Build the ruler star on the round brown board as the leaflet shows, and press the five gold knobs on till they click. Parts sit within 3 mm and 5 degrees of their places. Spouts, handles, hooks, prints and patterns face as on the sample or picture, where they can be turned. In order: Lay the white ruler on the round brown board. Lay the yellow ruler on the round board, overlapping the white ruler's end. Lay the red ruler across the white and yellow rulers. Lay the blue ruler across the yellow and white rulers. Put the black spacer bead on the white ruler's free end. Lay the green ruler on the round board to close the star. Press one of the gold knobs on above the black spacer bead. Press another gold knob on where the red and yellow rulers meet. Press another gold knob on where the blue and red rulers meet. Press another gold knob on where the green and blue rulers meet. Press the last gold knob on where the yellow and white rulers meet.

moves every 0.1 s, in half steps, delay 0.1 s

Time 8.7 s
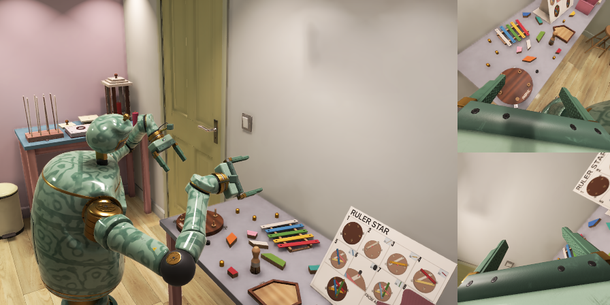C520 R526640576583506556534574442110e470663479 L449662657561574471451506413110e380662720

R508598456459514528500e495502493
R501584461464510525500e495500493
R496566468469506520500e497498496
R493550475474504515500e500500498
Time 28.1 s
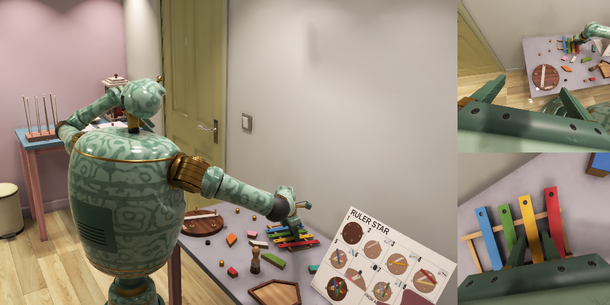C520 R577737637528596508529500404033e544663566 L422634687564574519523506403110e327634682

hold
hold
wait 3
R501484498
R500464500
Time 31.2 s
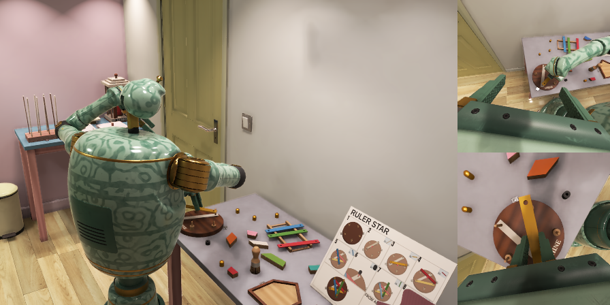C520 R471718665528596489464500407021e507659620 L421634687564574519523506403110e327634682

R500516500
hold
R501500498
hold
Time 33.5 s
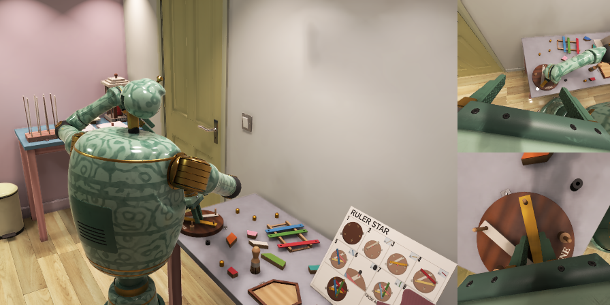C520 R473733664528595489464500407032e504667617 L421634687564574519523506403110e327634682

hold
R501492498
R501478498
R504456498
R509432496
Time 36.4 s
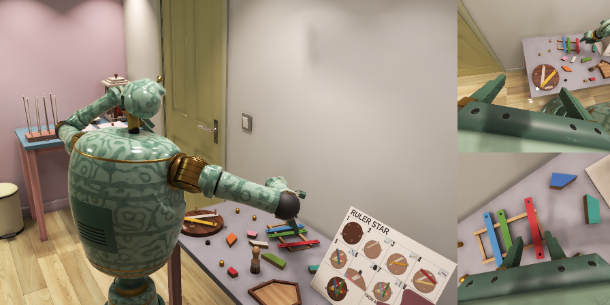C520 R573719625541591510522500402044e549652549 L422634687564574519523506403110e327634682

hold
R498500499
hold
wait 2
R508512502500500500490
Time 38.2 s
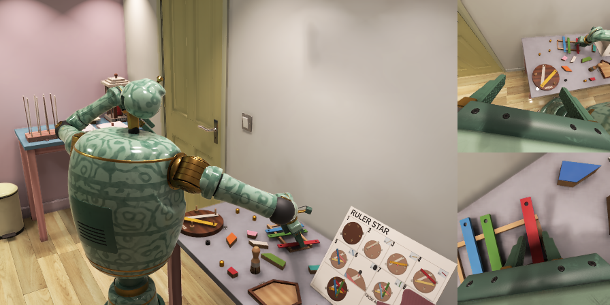C520 R581736627542591509523499403033e546660555 L421634687564574519523506403110e327634682

hold
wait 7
R500486500
R500468500
R497438501
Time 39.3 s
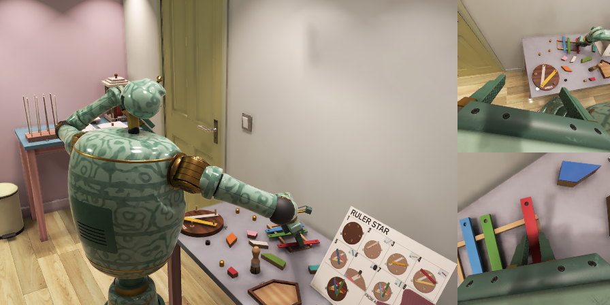C520 R581735627542591509523499403021e546660555 L422634687564574519523506403110e327634682

R491416504500496500500
R471414513500484500500
R452426525500472500500
R437450530500466500500
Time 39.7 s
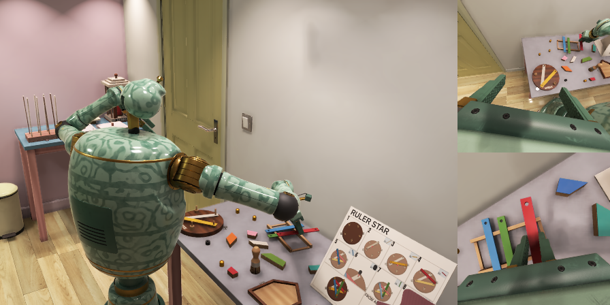C520 R578721628541590511528500404021e548654552 L422634687564574519523506403110e327634682

R431474533500462500500
R430490534500462500500
R430498534500462500500
R430500534502462501500
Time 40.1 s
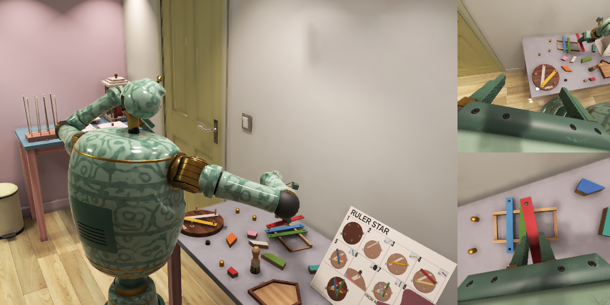C520 R565714635537590522552499414021e549652552 L421634687564574519523506403110e327634682

R428500533502460501500
R428498533500462500500
R428498533500462500500
R428500533500462500500
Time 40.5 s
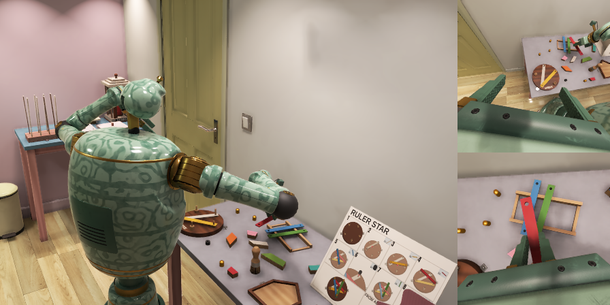C520 R550714642530590531573499432021e548655555 L422634687564574519523506403110e327634682

R426500532501462503500
R427498530499462502500e497506528
R429498532500462500500e496506530
R429498532502462501500
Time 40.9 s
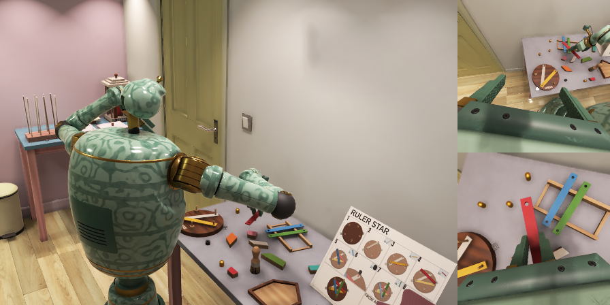C520 R535714649519591537589500455021e547657560 L422634687564574519523506403110e327634682

R426498532502462501500
R427498530500462500500
R427500530500462500500
R427500530500460500500
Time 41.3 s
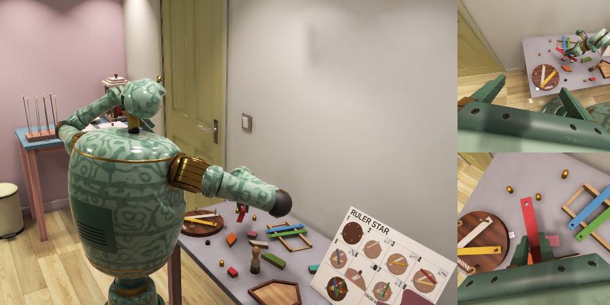C520 R520714656508591542598500481021e545659568 L422634687564574519523506403110e327634682

R427498530502462501500
R428498529502462501500
R428498529500462500500
R428498529500462500500
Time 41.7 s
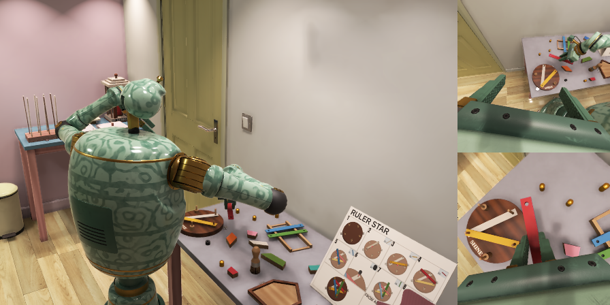C520 R504714663496590542600500509021e542662576 L421634687564574519523506403110e327634682

R428500529500462500500
R428502529502462501500
R429508527502462501500
R436522524500468500500
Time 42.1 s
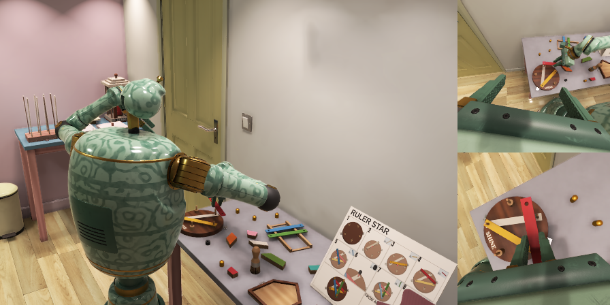C520 R489714669485591540593500536021e537664587 L421634687564574519523506403110e327634682

R448532520500474500500
R470534510500484500500
R492528502
hold
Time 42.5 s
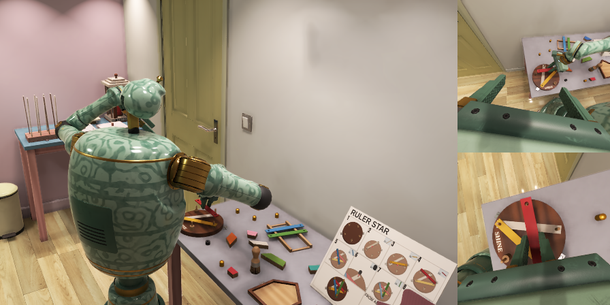C520 R479720673478591536584500554021e531667594 L421634687564574519523506403110e327634682

R501504498
hold
hold
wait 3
R497504505
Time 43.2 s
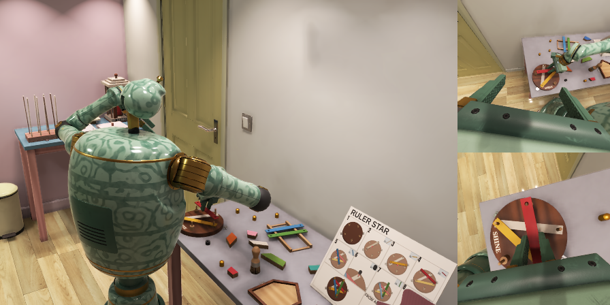C520 R479722673478591536584500554021e530668593 L421634687564574519523506403110e327634682

R494510510
R492514514
R493514515
R495516511
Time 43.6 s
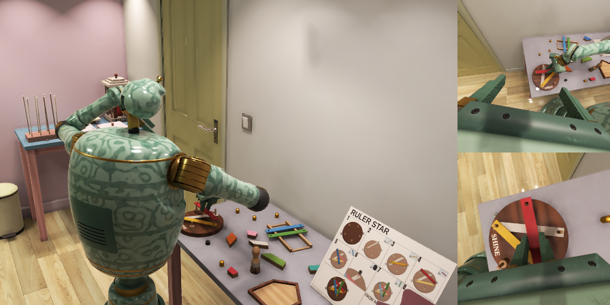C520 R478724675477591535584500554021e529669595 L421634687564574519523506403110e327634682

R497520505
R498522499
R499522497
R500520500
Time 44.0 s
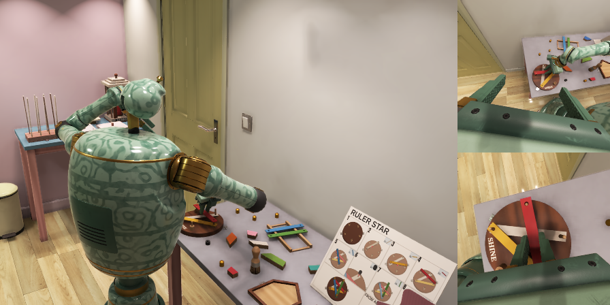C520 R477728677477591536584500554021e527671596 L421634687564574519523506403110e327634682

R500518500
hold
hold
hold
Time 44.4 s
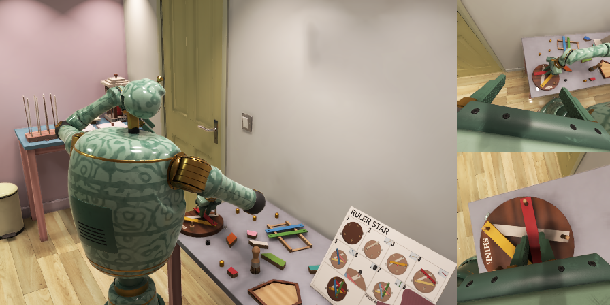C520 R477732677478591536584500554021e526673595 L421634687564574519523506403110e327634682

R500500500500500500511
hold
hold
hold
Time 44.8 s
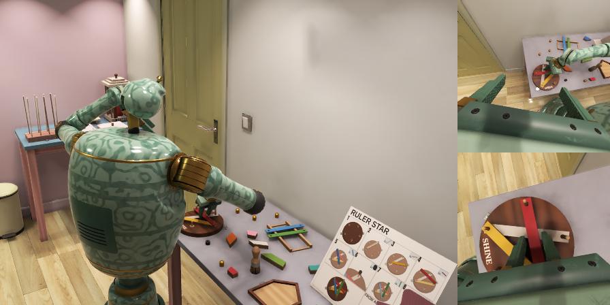C520 R477732677478591536584500554032e526673595 L421634687564574519523506403110e327634682

R501492498
R501478498
R504454498500502500500
R511428497500506500500
R526424495500516500512
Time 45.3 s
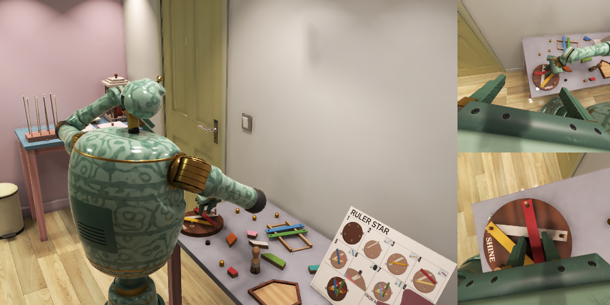C520 R477727676478591536585500553032e527671595 L421634687564574519523506403110e327634682

R546438491500528500500
R559460487500534500500
R562480487500536500500
R562492487499538502500
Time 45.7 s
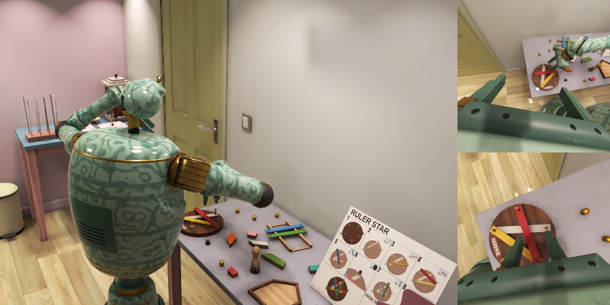C520 R486714675484591539593500538044e534664592 L421634687564574519522506403110e327634682

R562498487499538502500
R562500487498538499500
R563500485498538499500
R563498485501538498500
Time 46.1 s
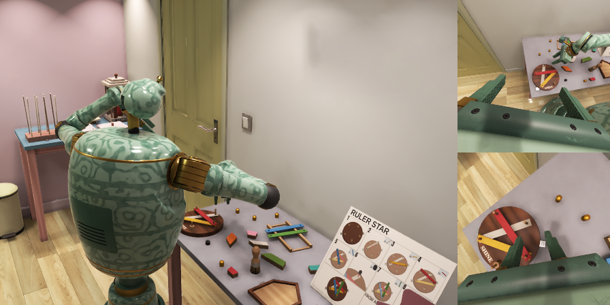C520 R499713672495591542599500511044e538662586 L421634687564574519522506403110e327634682

R563498485500538500500
R563500485500538500500
R563500485500538500500
R562500484500538500500
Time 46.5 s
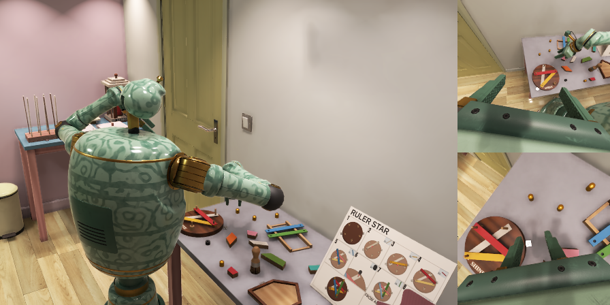C520 R513713669507591542599500483044e541661581 L421634687564574519523506403110e327634682

R563498485500538500500
R563498485499538497500
R562498484499538497500
R562498484500538500500
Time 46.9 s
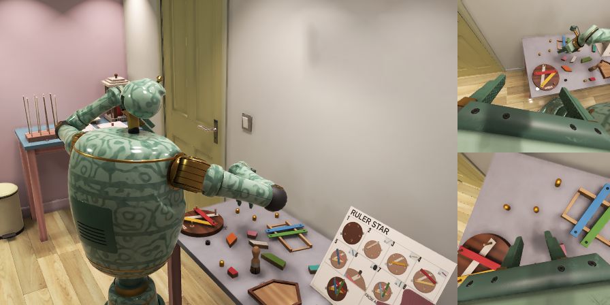C520 R526713666518590538590500457044e543659578 L422634687564574519523506403110e327634682

R563498482500538500500
R563498482500538500500
R563498482500538500500
R560498483500538500500
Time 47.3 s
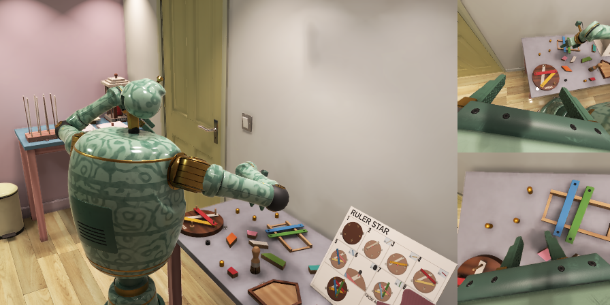C520 R539713662528590532575500433044e544658575 L422634687564574519523506403110e327634682

R561498481499538497500
R561500481499538497500
R560504483500536500500
R557512483500536500500
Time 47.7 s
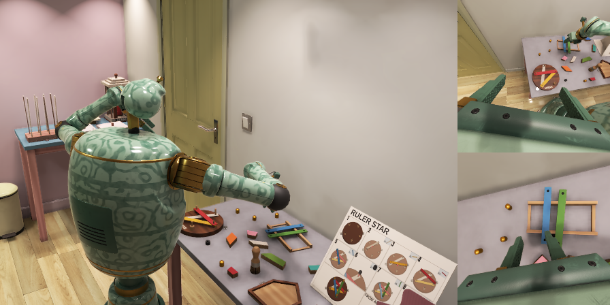C520 R552713658536590523553500415044e545657575 L421634687564574519523506403110e327634682

R552524485500532500500
R538530488501524498500
R518528494
R504520498
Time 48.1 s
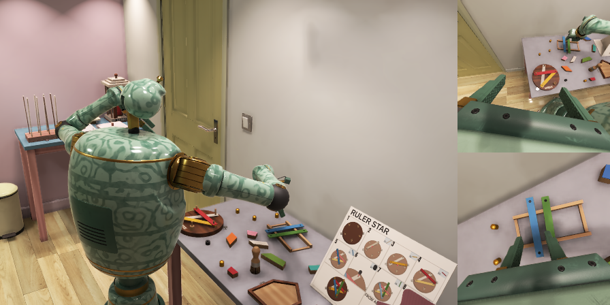C520 R562717655540590514533500406044e544658576 L422634687564574519523506403110e327634682

R498510499
hold
R498498499500500500500
hold
R500498500
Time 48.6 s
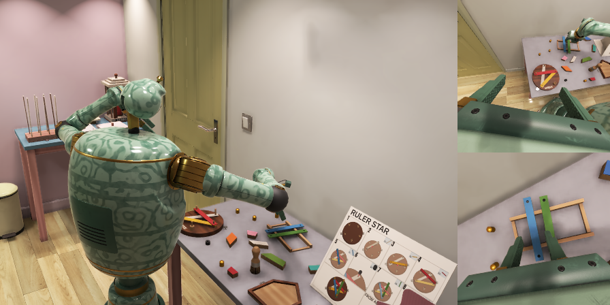C520 R563720655541590514532500405044e543659576 L422634687564574519523506403110e327634682

hold
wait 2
R508512502500500500490
R518528509
R528542512
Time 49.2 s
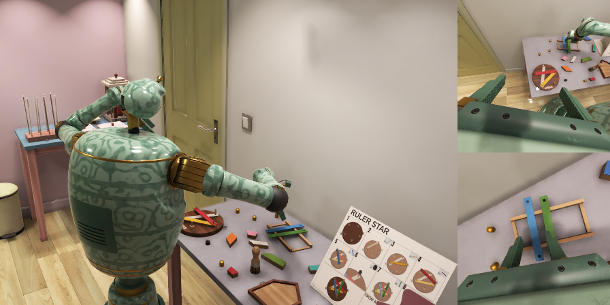C520 R564721655541590514532500405039e543660576 L421634687564574519523506403110e327634682

R531550514
R526550511500500500500
R518546509
R510534504
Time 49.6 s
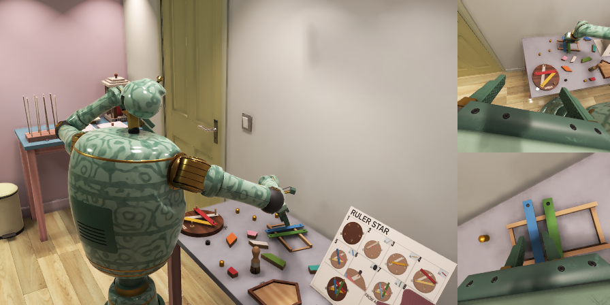C520 R570731658541590513532500405034e540663581 L422634687564574519523506403110e327634682

R504524500
hold
R498502499
hold
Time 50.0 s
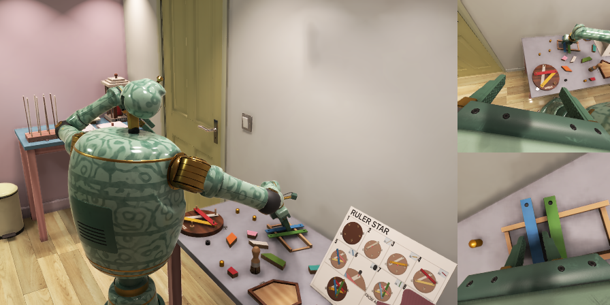C520 R571736658541590514532500405034e538665583 L422634687564574519523506403110e327634682

hold
R500500500500500500466
hold
hold
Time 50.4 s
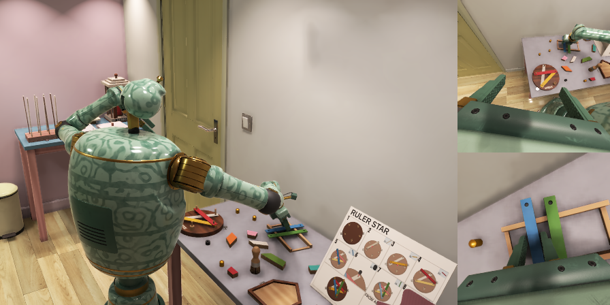C520 R571736658541590514532500405022e538665582 L422634687564574519523506403110e327634682

hold
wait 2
R492484498
R485466493
R473438490
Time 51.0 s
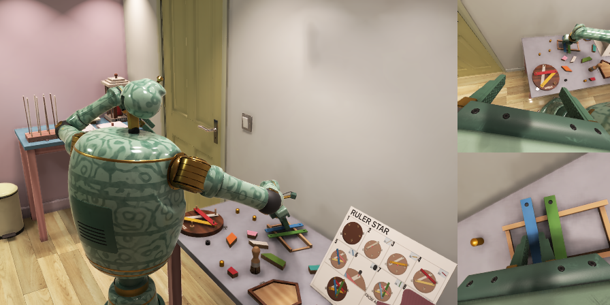C520 R570734658541590514532500405021e538665582 L422634687564574519523506403110e327634682

R461420488500498500500
R439414493500490500500
R419424497499482502500
R401450505497472501500
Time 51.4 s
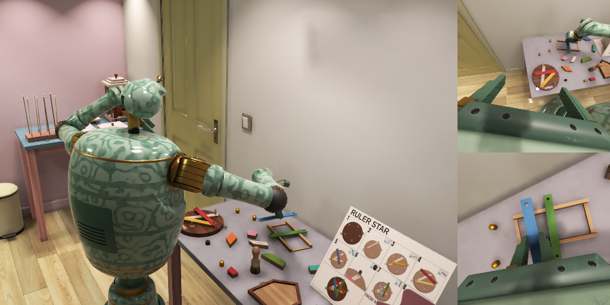C520 R560719657541590516537500407021e543660577 L422634687564574519522506403110e327634682

R392474511497464501500
R386490517500460500500
R386496517502460501500
R387500515500460500500
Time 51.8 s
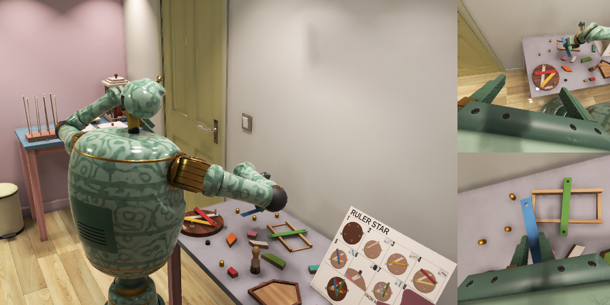C520 R537714659535590525559500419021e543660577 L421634687564574519523506403110e327634682

R386500517499460502500
R388500518499460502500
R388498518500460500500
R387498515502460501500
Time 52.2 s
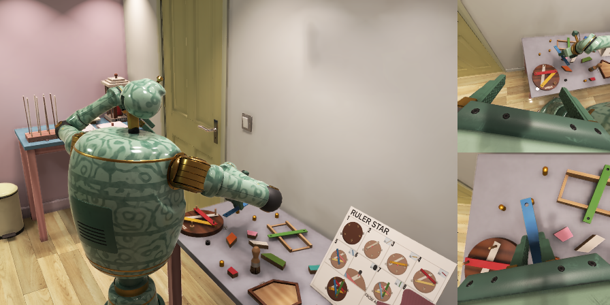C520 R514714663526590534580499439021e539663583 L421634687564574519523506403110e327634682

R387498515502460501500
R387500515500460500500
R387500515500460500500
R389500516499460502500
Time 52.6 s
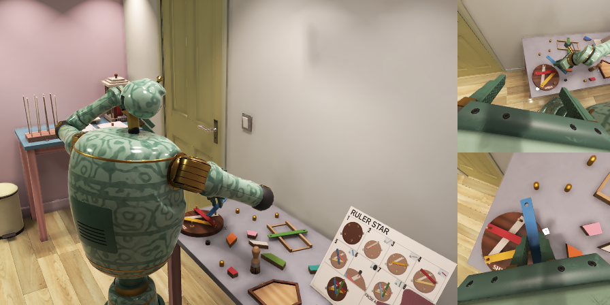C520 R490714667516590540594499465021e533666592 L422634687564574519523506403110e327634682

R391504513501462503500
R408520512502468501500
R429536508502474501500
R460538504
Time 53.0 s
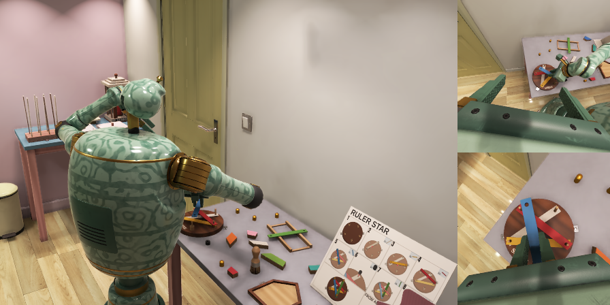C520 R469717670505590543599500490021e524669600 L421634687564574519523506403110e327634682

R486530501500494500500
R498516499
R501506498500500500500
hold
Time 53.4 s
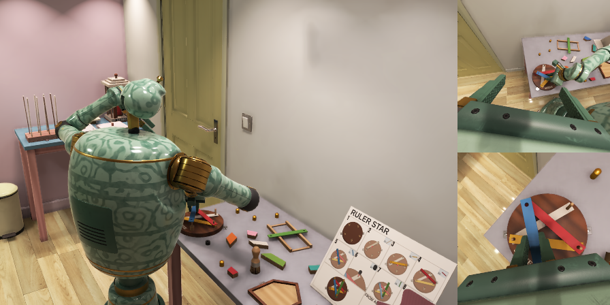C520 R466722670503590543600500494021e521672601 L422634687564574519522506403110e327634682

hold
hold
R501502506
R502506513
R501508517500502500500
